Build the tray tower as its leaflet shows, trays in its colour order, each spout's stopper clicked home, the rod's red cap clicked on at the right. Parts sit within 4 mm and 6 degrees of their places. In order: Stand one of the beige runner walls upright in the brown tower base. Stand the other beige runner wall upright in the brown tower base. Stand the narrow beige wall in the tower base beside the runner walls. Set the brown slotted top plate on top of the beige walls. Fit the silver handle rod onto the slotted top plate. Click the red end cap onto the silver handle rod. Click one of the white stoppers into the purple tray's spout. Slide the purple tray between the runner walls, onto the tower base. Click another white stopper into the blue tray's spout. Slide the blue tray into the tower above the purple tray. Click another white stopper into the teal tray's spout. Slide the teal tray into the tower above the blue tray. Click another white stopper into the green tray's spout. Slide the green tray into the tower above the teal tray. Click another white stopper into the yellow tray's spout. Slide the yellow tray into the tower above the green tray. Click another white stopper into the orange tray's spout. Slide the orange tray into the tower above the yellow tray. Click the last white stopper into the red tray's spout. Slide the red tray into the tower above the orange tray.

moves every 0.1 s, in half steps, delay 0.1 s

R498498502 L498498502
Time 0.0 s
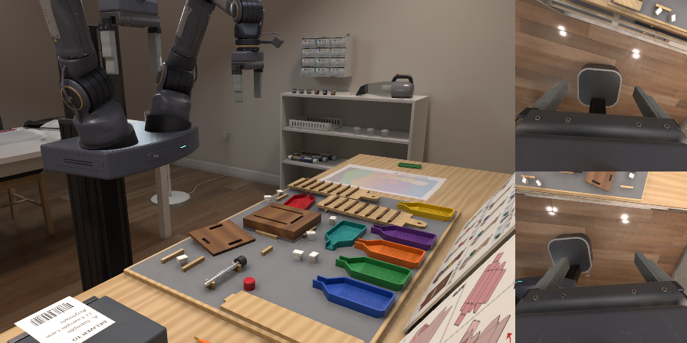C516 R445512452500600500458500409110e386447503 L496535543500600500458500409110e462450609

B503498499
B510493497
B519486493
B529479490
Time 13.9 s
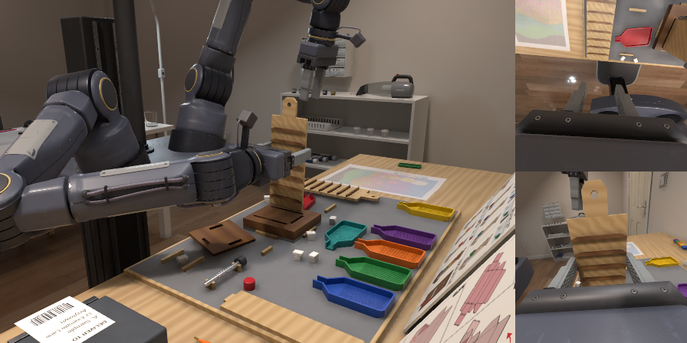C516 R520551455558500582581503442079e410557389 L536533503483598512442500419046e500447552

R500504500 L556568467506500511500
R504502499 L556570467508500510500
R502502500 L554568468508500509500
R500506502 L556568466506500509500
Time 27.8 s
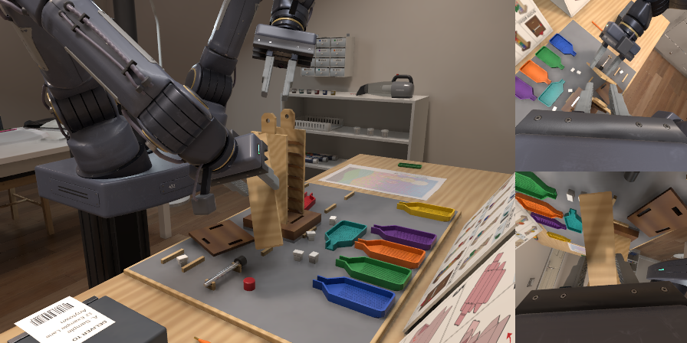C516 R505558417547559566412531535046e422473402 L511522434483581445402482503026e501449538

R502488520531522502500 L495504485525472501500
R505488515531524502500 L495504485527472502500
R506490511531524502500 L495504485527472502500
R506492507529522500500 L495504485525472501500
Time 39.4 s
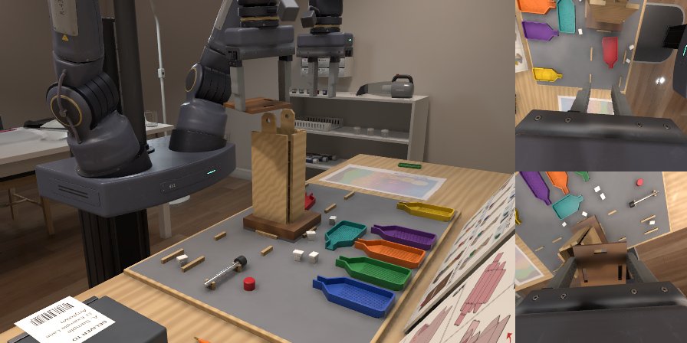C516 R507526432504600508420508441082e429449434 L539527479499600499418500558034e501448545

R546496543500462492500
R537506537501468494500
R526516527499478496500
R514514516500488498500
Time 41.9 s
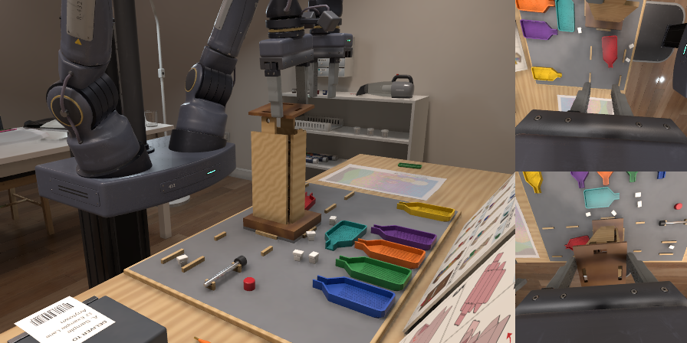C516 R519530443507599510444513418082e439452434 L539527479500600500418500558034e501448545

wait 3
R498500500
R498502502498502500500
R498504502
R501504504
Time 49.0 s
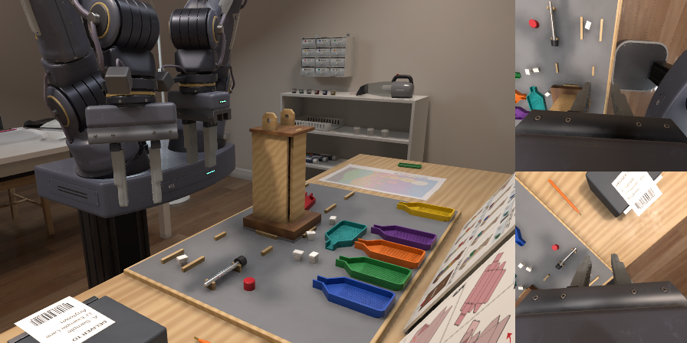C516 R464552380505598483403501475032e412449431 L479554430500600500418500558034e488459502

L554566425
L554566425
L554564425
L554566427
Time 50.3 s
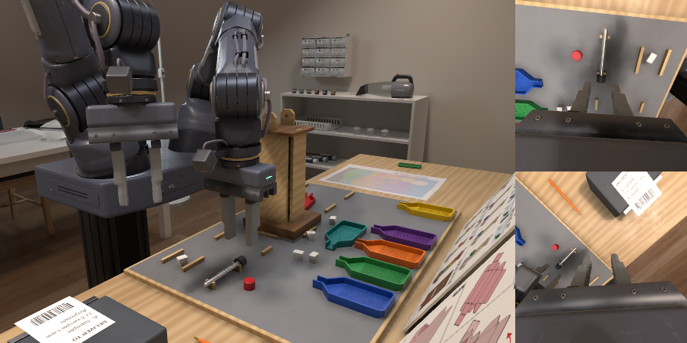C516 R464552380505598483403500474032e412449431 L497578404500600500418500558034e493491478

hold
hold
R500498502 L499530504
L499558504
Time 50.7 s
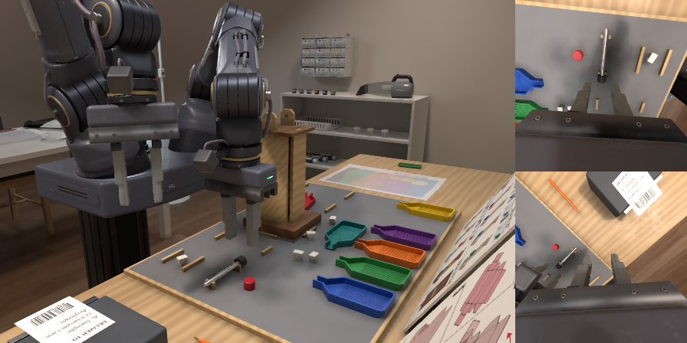C516 R464552380505598483403500474032e412449431 L497578404500600499418500558034e493492478

L501558504
L500536502
L499516504
L499504504500500500500
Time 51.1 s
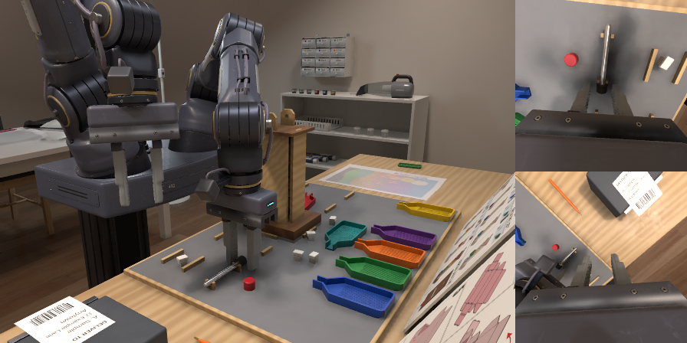C516 R465552380505598483403500474032e412449431 L497589404500600500418500558034e493497476

hold
L498498502500500500466
hold
hold
hold
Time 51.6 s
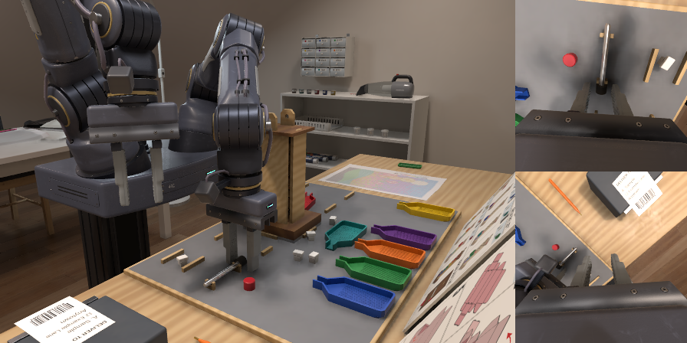C516 R465552380505598483403500474032e412449431 L497589404500600500418500558028e493497476

hold
hold
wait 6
L498474502
L499446504
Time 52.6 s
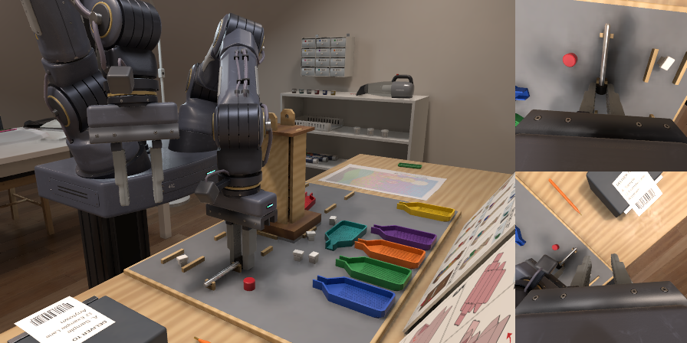C516 R465552380505598483403500474032e412449431 L497589404500600500418500558016e493497476

L503416514498498502500
L509402525
L515392530498496502500
L513392530500496502500
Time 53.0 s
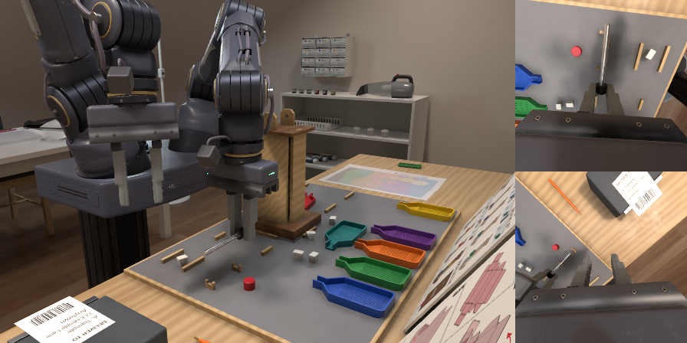C516 R465552380505598483403500474032e412449431 L498574406499600499418500557016e494487481

L513394530500496502500
R501500506500504500500 L513394532498496502500
R510514518498516500500 L517398541498494502500
R519530533496530501500 L523402552500494502500
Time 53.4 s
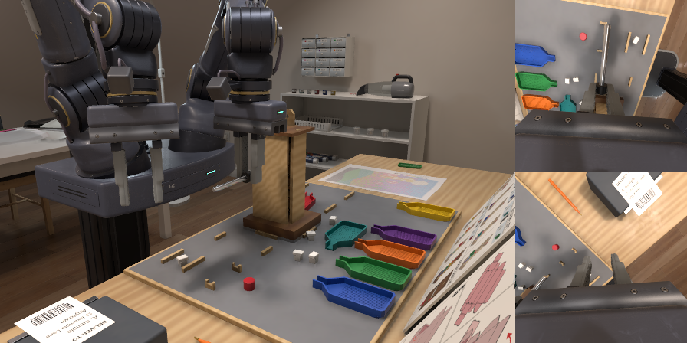C516 R465552381505598483403500475032e412449431 L500552412498600498416499555016e496475490

R532538536496538501500 L530412563500494500500
R545538529496540501500 L534422571500494500500
R552540524496540501500 L539430578500494500500
R556540521494540501500 L540438583500494500500
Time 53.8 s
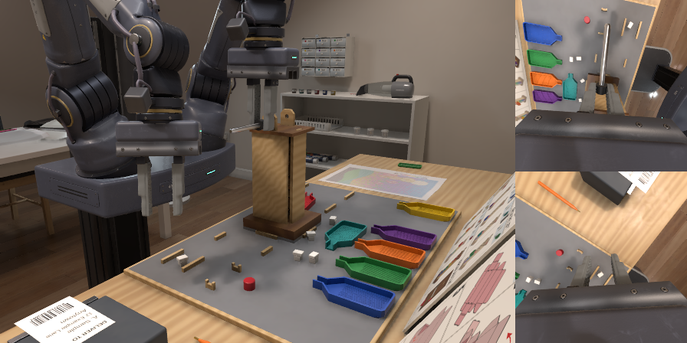C516 R471560386499598481400499500032e421450429 L506533424497600497414499551016e498463503

R557538518494540499500 L541442587500494500500
R559536516496540499500e578530493 L544446589500494500500
R564538513496540499500 L546454592500494498500
R570538510496540501500 L547468594
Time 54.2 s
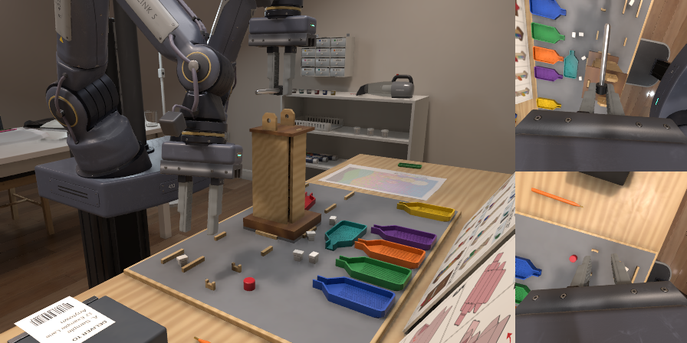C516 R483568390493597478404499529032e438455428 L515521442498600497412499547016e500454520

R579538504496540501500 L549494594502502500500
R582536499496536499500 L548522592502508500500
R553522499498522498500 L544550583503512497500
R518506500 L541566575503514497500
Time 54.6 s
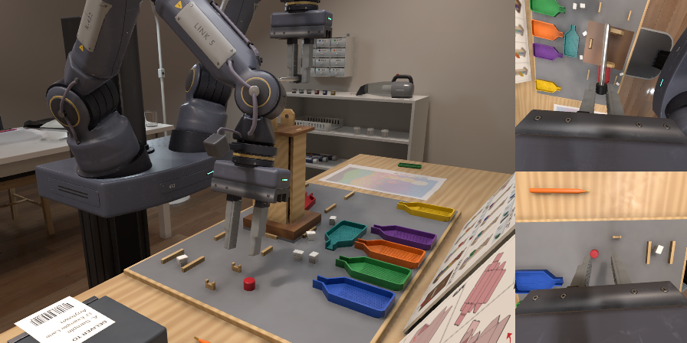C516 R499577391486597479416500555032e457465428 L526519461498600497412500548016e501450537

R498498500 L534570562503516497500
L527564549502514498500
L511542524502508500500
L498520502
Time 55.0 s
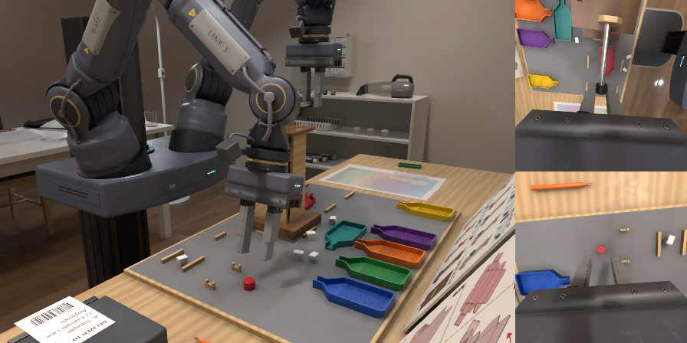C516 R502578391486597479418500558032e459467428 L533533475500600499418500557016e504450543

L492504493
hold
R498498500
hold
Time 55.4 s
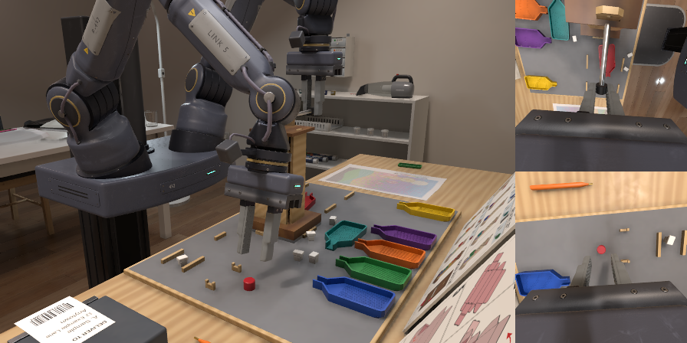C516 R502578391486597479418500558032e459467428 L533536475500600500418500558016e504450543

hold
hold
R498498500
L498498500
hold
R498498500
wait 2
R492530493498502502500 L496500499500502498500
R487558488 L493500495
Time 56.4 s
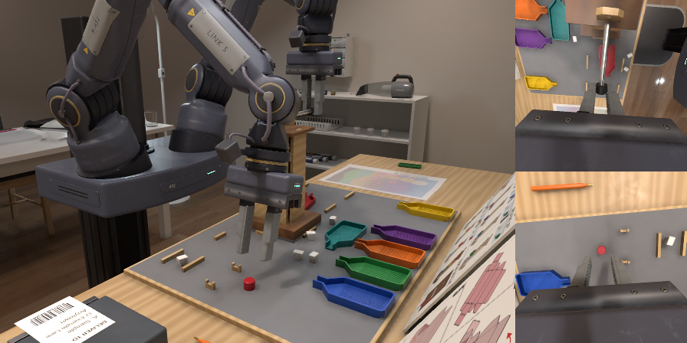C516 R502578390486597479418501558032e459467428 L533536475500600500418500558016e504450542

R487556488 L490500492
R492534493500500500468 L485498487
R495514497 L476498474
L469498462
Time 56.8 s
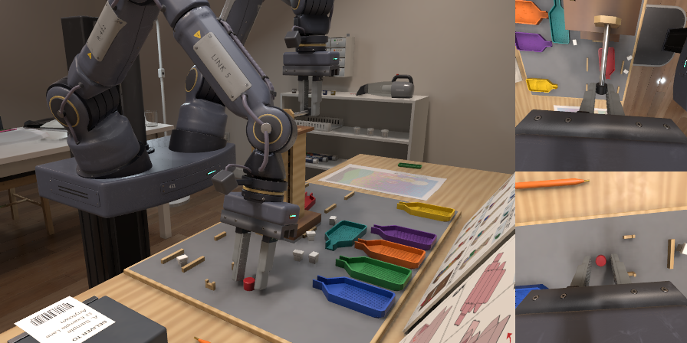C516 R500588388484596479419499558032e463473426 L531536472500600500419500558016e504450541

L464498455
R498500502 L464498455
L469500462
L478500472
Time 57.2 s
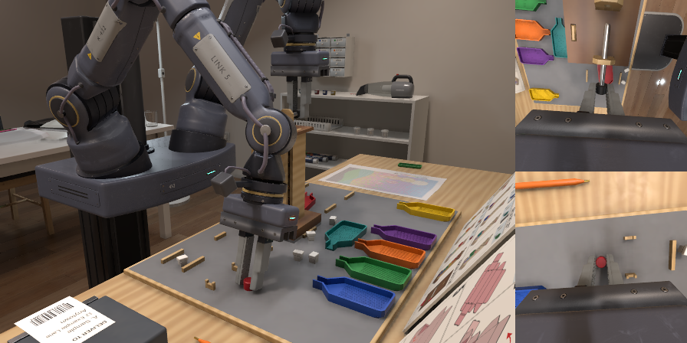C516 R500589388484596479419500558017e464473426 L524536462500600500419500558016e504451535

L481498478
L483498479
L487500486
hold
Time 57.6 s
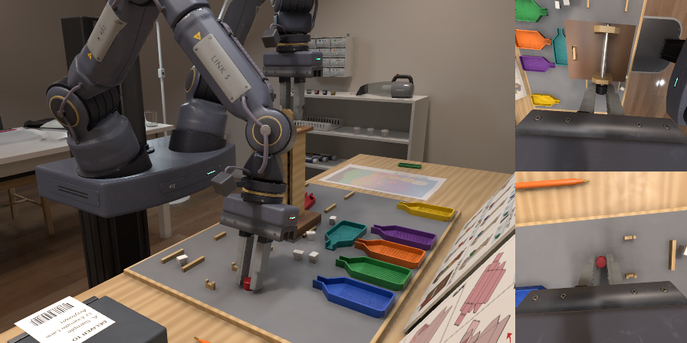C516 R500589388484596478419500558017e464473426 L520536457500600500419500558016e503452530

hold
hold
hold
R498474502
R499452504502500498500
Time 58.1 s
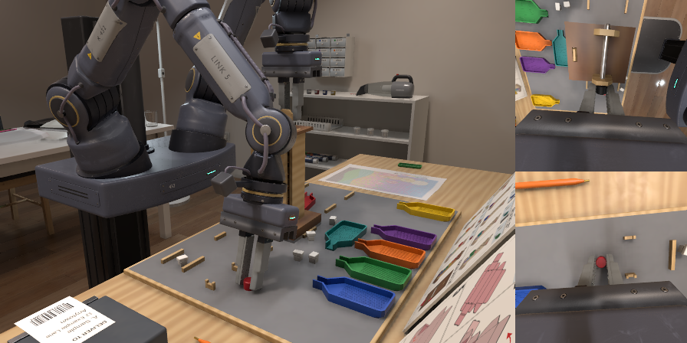C516 R500588388484596479419500558017e464473426 L520536457500600500419500558016e503452530

R502448518512500489500
R503460532525500482500
R502464538530500479500
R503464540530500479500
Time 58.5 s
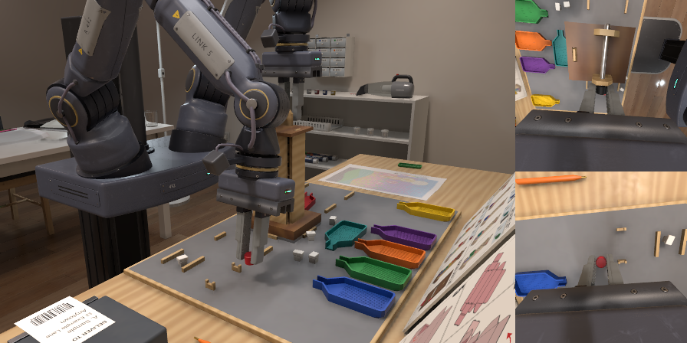C516 R500579392493599490419500558017e455467425 L520536457500600500419500558016e503452530

R503464540530500479500
R504462540532500477500
R503462540532500477500e440496468
R503460542532500477500
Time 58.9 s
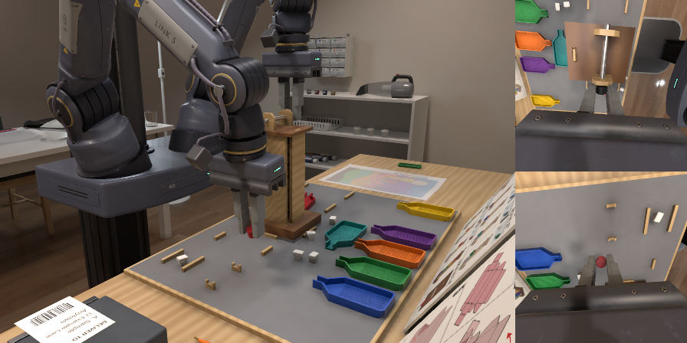C516 R501571400509599512419500558017e443463419 L520536457500600500419500558016e503452530

R505460542532500477500
R504460540530500479500
R503460540530500479500
R503458540532500477500
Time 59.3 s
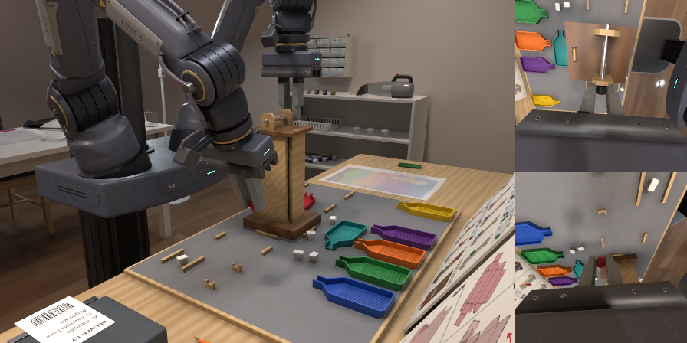C516 R502563409524591534419500558017e432462414 L520536457500600500419500558016e503452530

R503458540532500477500
R503458540530500477500
R502458538530500479500
R502456538532500479500
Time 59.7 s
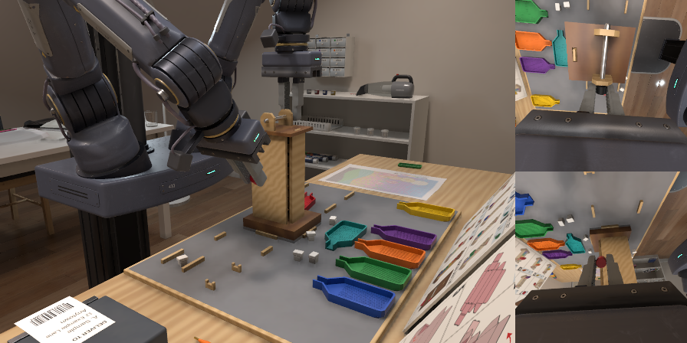C516 R503554417538576553419500558017e423463411 L520536457500600500419500558016e503452530

R502456538532500477500
R503454540532500477500
R500454539530500477500
R500456537530500477500
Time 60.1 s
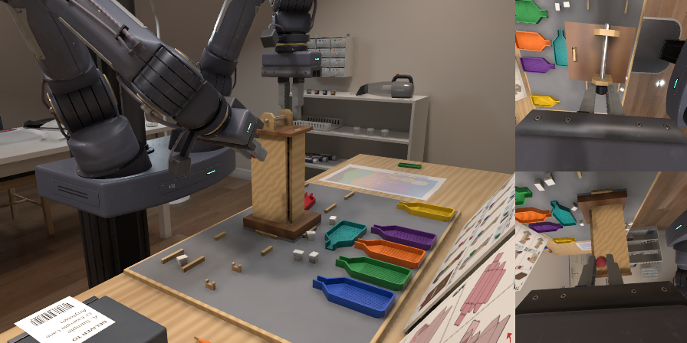C516 R503545425549555568419500558017e418465409 L520536457500600500419500558016e503452530

R500456537530500477500
R502456538530500479500
R509464541523498485500
R514478538514500489500
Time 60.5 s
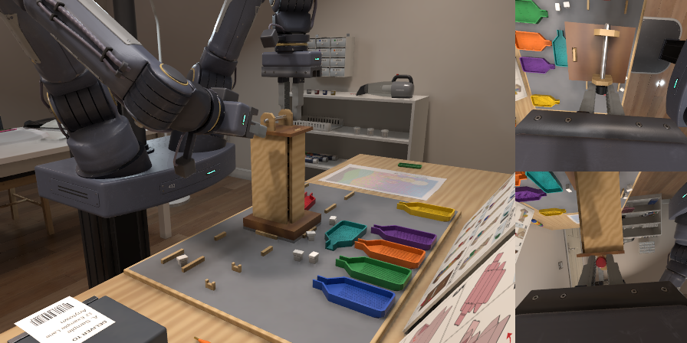C516 R504536432555532577419500558017e414467406 L520536457500600500419500558016e503452530

R509490525507500494500
R503496512
hold
hold
hold
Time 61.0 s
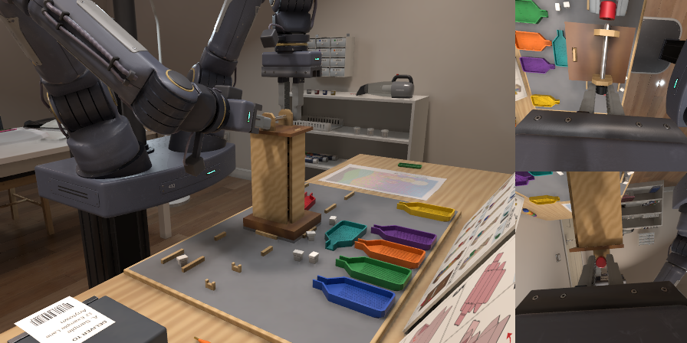C516 R506534436556526579419500558017e415468405 L520536457500600500419500558016e503452530

hold
hold
R500500502
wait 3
R501498506498500500500
R502496510
R504496511
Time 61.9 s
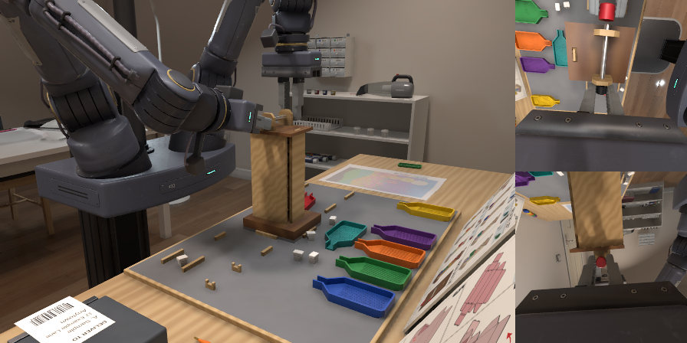C516 R506534437556527578419500558017e415468405 L520536457500600500419500558016e503452530

R505498513
R507500515
R510498516
R510498516 L493498497
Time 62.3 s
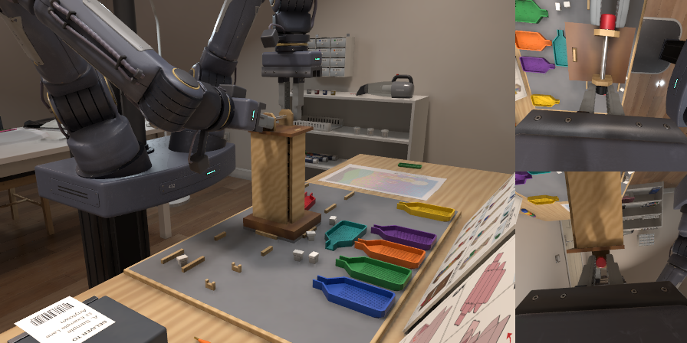C516 R507534439556527578419500558017e416468405 L520536457500600500419500558016e503452530

R508498517e503504495 L488498492
R508498519500498500500e503506495 L483498487
R509496523 L480500484
R512496526 L480498484
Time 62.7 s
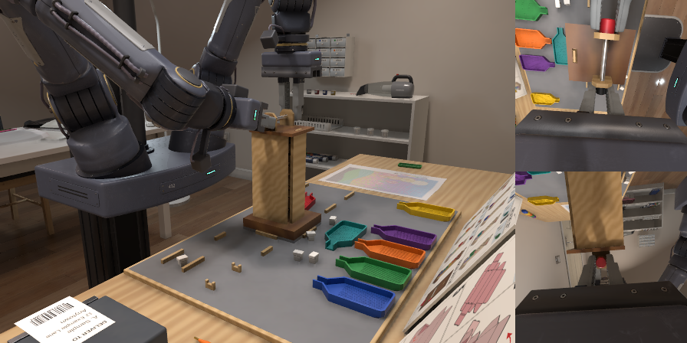C516 R508535439556528578419500558017e416468405 L520536457502600502418500558016e503452529

R511496524 L483498485
R503498512 L491498496
R496498501 L499498504
R496498499 L502498508
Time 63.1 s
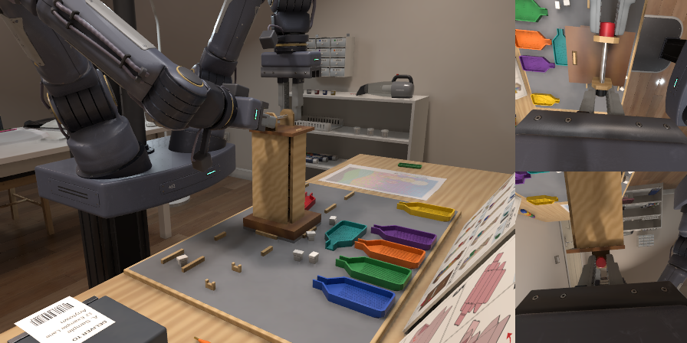C516 R508534440555527579418500558017e416469405 L520536457501600501419500558016e503452529

hold
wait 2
R498500498 L500498502
L498498500
R500498500 L498498498
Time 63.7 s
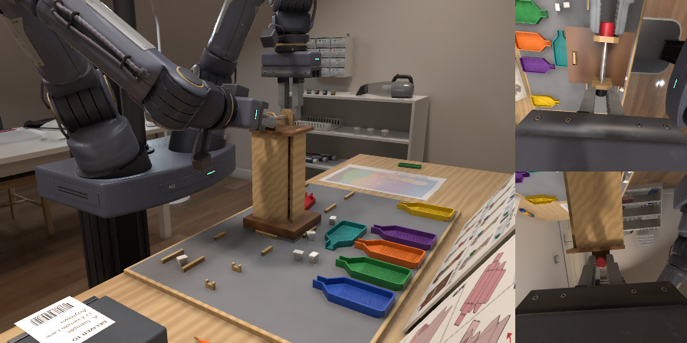C516 R508534440555527579418500557017e416469405 L520536457500600500419500558016e503452530

R500498502500500500515 L498498500500500500518
hold
hold
hold
